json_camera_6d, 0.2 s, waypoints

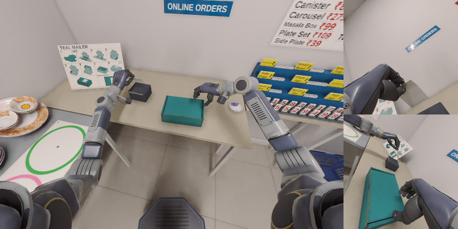R 154 -74 669, -17 50 85, -71 -66 24, 47, tips 15 16 124, 21 78 125, 4 78 125, -12 78 122, -27 80 109. L -236 -221 741, 26 -35 90, -14 91 39, 0, tips 16 -41 124, 22 -51 125, 3 -53 125, -12 -49 120, -27 -49 110. Base. Head 0 50. Camera 1470, 0 -64 -77
{"right": {"position": [0.154, -0.074, 0.669], "rotation": [-0.680, 0.565, -0.467, -0.713, -0.659, 0.240], "gripper": 0.047, "thumb": [0.015, 0.016, 0.124], "index": [0.021, 0.078, 0.125], "middle": [0.004, 0.078, 0.125], "ring": [-0.012, 0.078, 0.122], "little": [-0.027, 0.080, 0.109]}, "left": {"position": [-0.236, -0.221, 0.741], "rotation": [0.957, 0.224, -0.187, -0.135, 0.909, 0.394], "gripper": 0.000, "thumb": [0.016, -0.041, 0.124], "index": [0.022, -0.051, 0.125], "middle": [0.003, -0.053, 0.125], "ring": [-0.012, -0.049, 0.120], "little": [-0.027, -0.049, 0.110]}, "base": [0.000, 0.000, 0.000], "head": [-0.002, 0.874]}

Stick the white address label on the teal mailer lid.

{"right": {"position": [0.156, -0.080, 0.683], "rotation": [-0.613, 0.609, -0.503, -0.777, -0.579, 0.245], "gripper": 0.047, "thumb": [0.015, 0.015, 0.124], "index": [0.021, 0.078, 0.125], "middle": [0.004, 0.078, 0.125], "ring": [-0.012, 0.078, 0.122], "little": [-0.028, 0.080, 0.109]}, "left": {"position": [-0.197, -0.207, 0.729], "rotation": [0.962, 0.210, -0.176, -0.127, 0.911, 0.392], "gripper": 0.000, "thumb": [0.017, -0.056, 0.118], "index": [0.021, -0.042, 0.121], "middle": [0.004, -0.048, 0.123], "ring": [-0.012, -0.049, 0.120], "little": [-0.027, -0.049, 0.110]}, "base": [0.000, 0.000, 0.000], "head": [-0.001, 0.874]}
